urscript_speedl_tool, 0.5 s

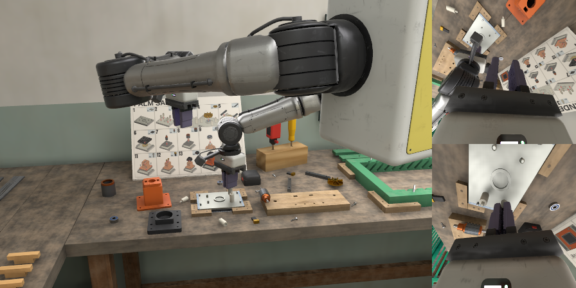R 32 504 1095, 0 100 0, -59 0 81, 4. L -107 305 1105, 0 100 0, -67 0 75, 22. Base. Camera 564, -1 32 95, 100 2 0

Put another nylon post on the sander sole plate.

speedl(in_tool([-0.005, -0.008, 0.044, 0.02, -0.01, 0.00]), a=5) # right
rq_move(255) # right
speedl(in_tool([0.000, 0.000, 0.000, 0.00, 0.00, 0.00]), a=5) # left
rq_move(196) # left
set_base([0.000, 0.000, 0.000])
